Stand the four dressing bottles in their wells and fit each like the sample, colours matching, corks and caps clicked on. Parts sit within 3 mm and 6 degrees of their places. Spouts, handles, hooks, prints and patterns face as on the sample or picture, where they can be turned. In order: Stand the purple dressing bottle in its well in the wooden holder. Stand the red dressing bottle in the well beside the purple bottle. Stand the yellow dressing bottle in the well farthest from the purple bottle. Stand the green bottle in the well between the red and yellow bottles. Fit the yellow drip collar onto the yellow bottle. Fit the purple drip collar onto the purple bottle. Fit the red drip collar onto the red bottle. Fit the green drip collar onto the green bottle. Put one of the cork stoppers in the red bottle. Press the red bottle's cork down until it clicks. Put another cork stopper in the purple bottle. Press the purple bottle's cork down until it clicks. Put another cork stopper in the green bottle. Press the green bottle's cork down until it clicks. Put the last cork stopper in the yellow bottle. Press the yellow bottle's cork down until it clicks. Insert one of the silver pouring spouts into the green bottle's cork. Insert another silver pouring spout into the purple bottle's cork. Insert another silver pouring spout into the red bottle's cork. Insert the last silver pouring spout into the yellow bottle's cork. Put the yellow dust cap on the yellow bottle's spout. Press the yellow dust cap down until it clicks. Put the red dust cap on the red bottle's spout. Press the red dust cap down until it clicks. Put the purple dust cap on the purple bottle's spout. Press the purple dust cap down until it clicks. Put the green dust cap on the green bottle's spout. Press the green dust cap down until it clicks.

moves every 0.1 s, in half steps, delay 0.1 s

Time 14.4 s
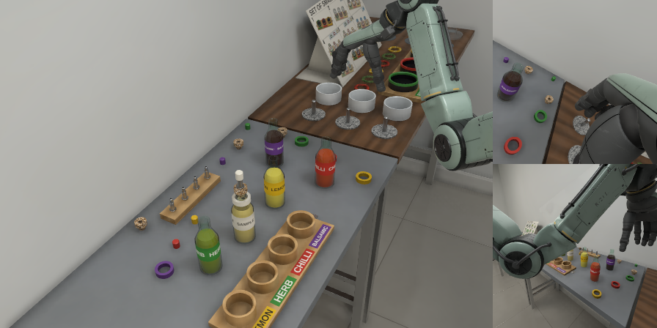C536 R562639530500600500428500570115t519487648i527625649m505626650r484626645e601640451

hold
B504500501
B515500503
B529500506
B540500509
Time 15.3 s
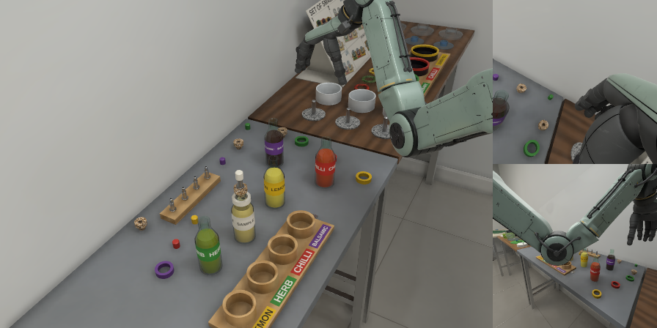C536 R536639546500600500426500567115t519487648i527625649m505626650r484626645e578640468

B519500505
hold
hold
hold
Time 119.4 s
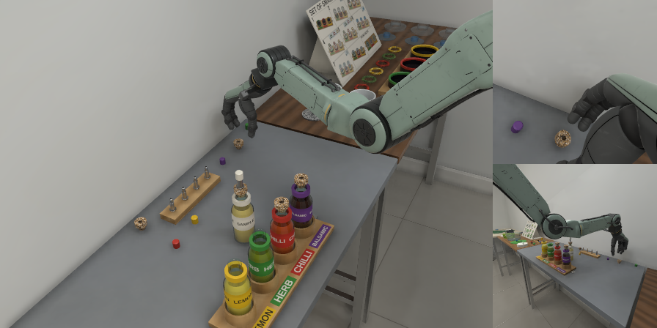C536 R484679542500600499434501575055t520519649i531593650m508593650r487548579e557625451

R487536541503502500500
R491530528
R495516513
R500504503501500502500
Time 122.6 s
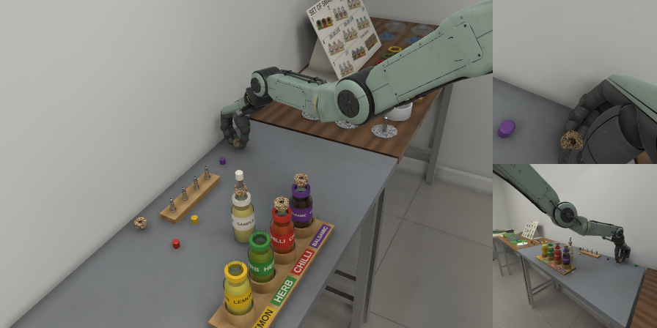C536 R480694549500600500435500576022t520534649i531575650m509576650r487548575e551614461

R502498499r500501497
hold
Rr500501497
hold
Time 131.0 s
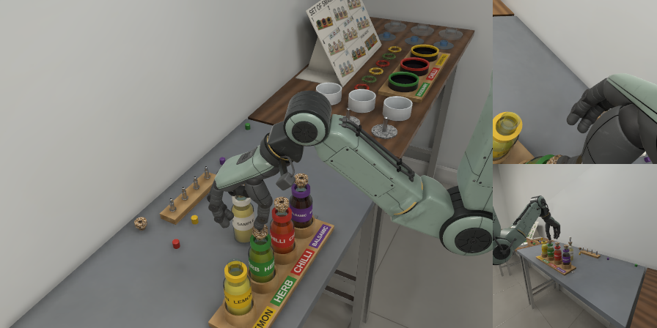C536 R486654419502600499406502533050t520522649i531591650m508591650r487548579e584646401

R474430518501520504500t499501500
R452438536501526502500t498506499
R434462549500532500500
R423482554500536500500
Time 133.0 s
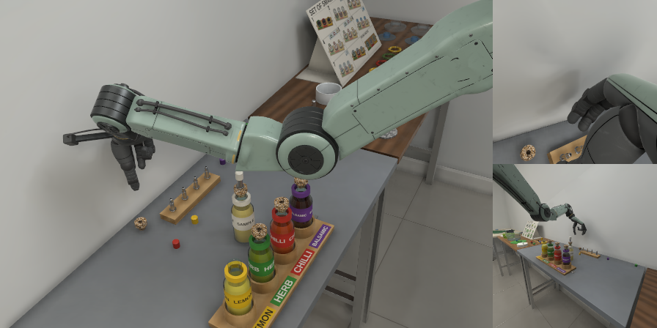C536 R425656463500600500488500599055t520519649i531593650m508593650r487548579e516608416

R490526507501506502500
hold
hold
hold
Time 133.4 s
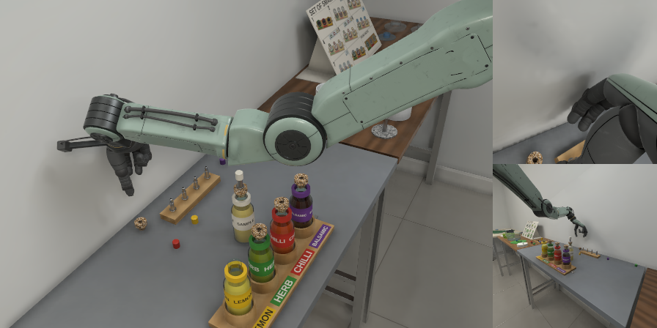C536 R422661465500600500494500600055t520519649i531593650m508593650r487548579e512604417

hold
hold
R500502500
hold
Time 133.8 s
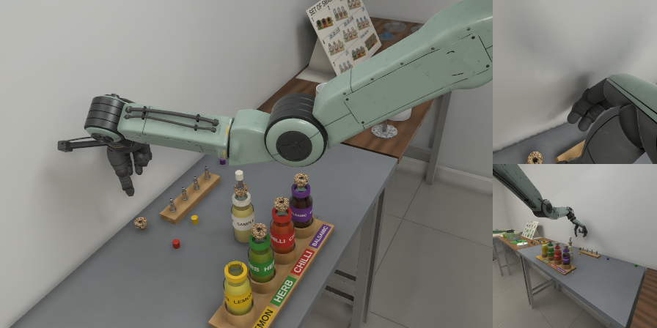C536 R422661465499600500494500600055t520519649i531593650m508593650r487548579e512604417

hold
hold
R500508500
R500520500e498516501
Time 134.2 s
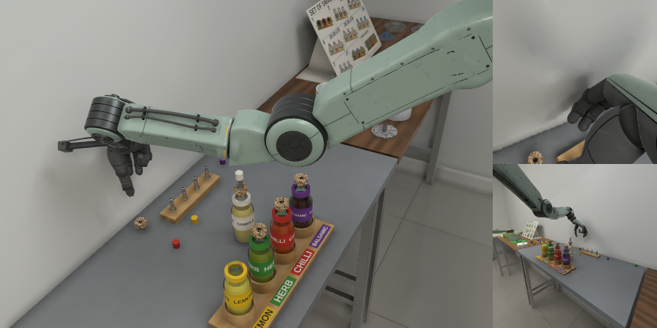C536 R422662465499600500494500600055t520519649i531593650m508593650r487548579e512604417

R500534500e498534501
R500546500e500542500
R500546500e500538500
R500540500e498536501
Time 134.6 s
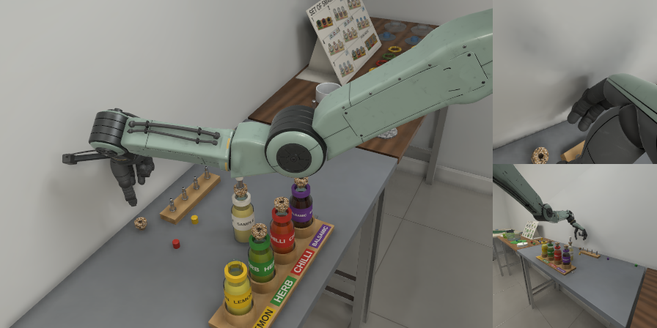C536 R422670465500600500494500600055t520519649i531593650m508593650r487548579e512610417

R500536500e498536501
R501536502e498538501
R501536502e500538500
R500536500e500536500
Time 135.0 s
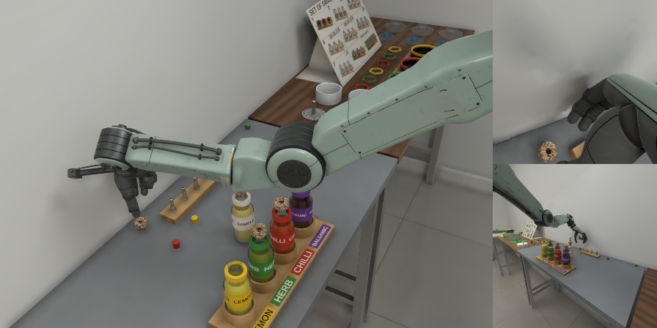C536 R422679465500600500494500600055t520519649i531593650m508593650r487548579e512620417

R500534500e497536500
R500532500e498538501
R500522500e500536500
Re500520500
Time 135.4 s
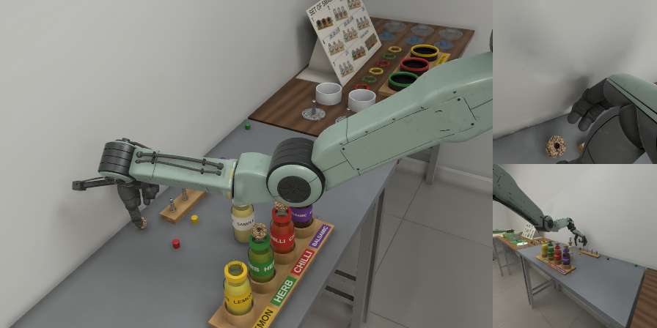C536 R422686465500600500494500600055t520519649i531593650m508593650r487548579e512626417

hold
hold
hold
hold
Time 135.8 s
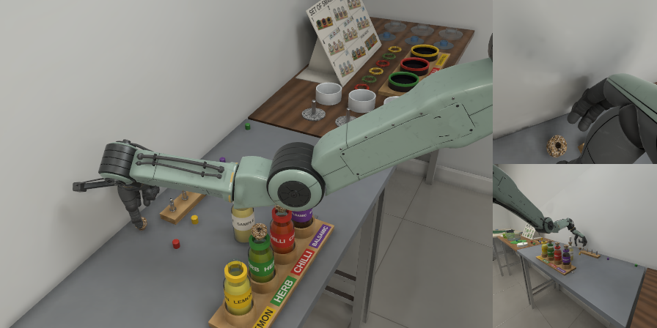C536 R422686465499600500494500600055t520519649i531593650m508593650r487548579e512629417

R497510500t500502500i500498500m500498500
R493520500t500505500i500495500m500495500
R492526499m500495500
R494526499t500504500i500495500m500495500
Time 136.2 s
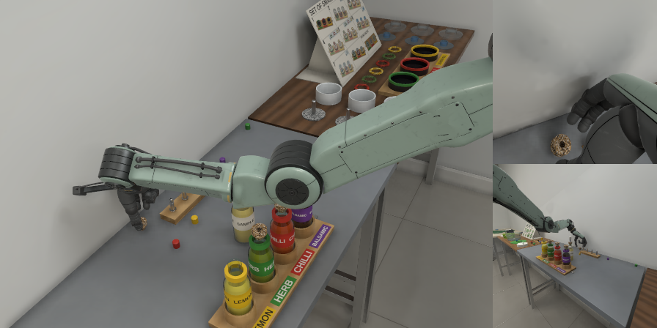C536 R421689465500600500494500600049t520522649i531590650m508590650r487548579e512627417

R497522500500500500500t500504500i500495500m500495500
R497516500t500504500i500495500m500495500
R497510500t500504500i500495500m500495500
R500506500t499504500i500495500m500495500
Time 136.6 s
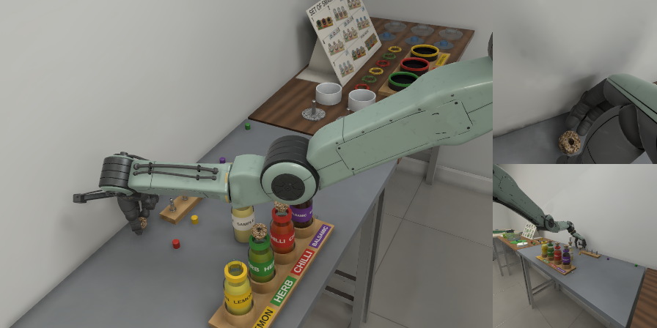C536 R420693465500600500494500600038t520526649i531584650m508584650r487548579e510625417

Rt499504500i500495500m500495500
Rt500505500i500495500m500495500
R500500500t500505500i500495500m500495500
Rt500505500i500495500m500495500
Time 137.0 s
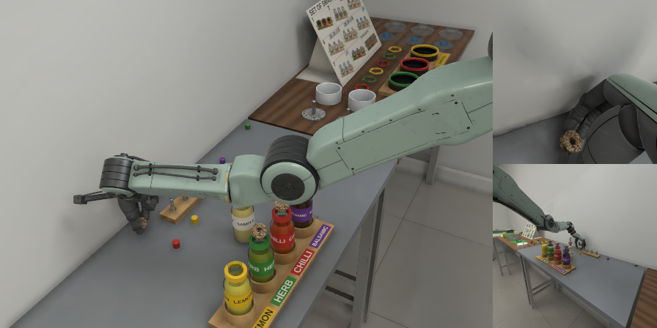C536 R420694465500600500494500600027t519531649i531577650m508578650r487548579e510625417

Rt500501500i500495500m500495500
Rt501507498i499498499m500498499r500500499
Rt501514496i499496498m500496497r500500497
Rt502520494i498494497m499494496r500500496
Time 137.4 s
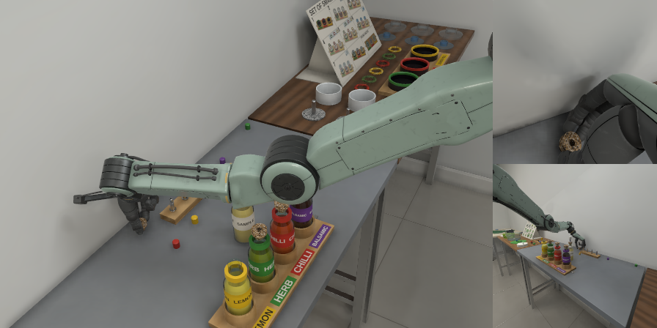C536 R420694465500600500494500600023t520534649i531576650m508576650r487548578e510625417

Rt501517495i499492497m499492496
R500496500t501517496i499491498r500500497
R500494500t501516496i499490498r500500497
R500492500r500500497
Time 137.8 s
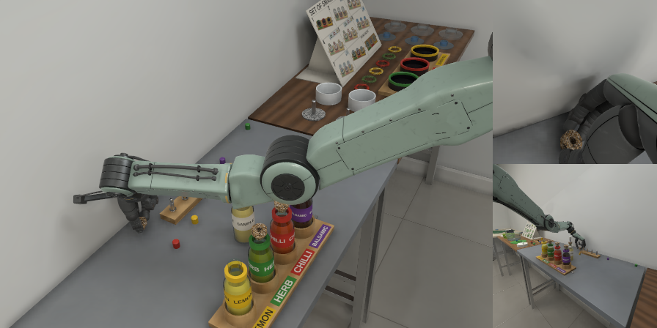C536 R420693465500600500494500600021t520535648i531576650m508576649r487548575e510625417

R500490500i498491497r500501497
Rr500501497
hold
Rr500501497
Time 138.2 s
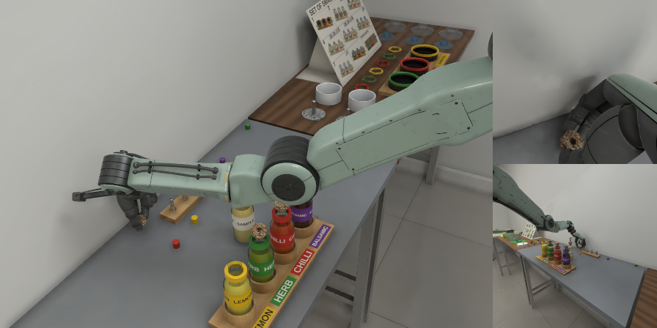C536 R420692465500600500494500600021t519535648i531575650m507575649r487549571e510625417

hold
R501498502
R501490502r500502499e500492500
R502474499e500476500
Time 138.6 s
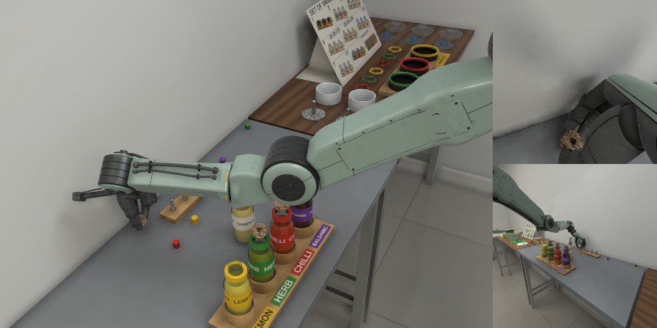C536 R420692465500600500494500600021t519535648i531575650m507575649r487550568e510625417

R500458500e500462500
R500452500e500458500
R500450500e500460500
R500458500e500460500
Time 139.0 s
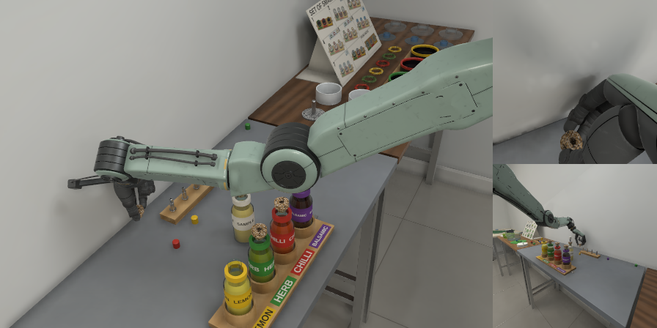C536 R420681465500600500494500600021t519535648i531575650m507575649r487552568e510616417

R502472499e500458500
hold
R500498500
hold
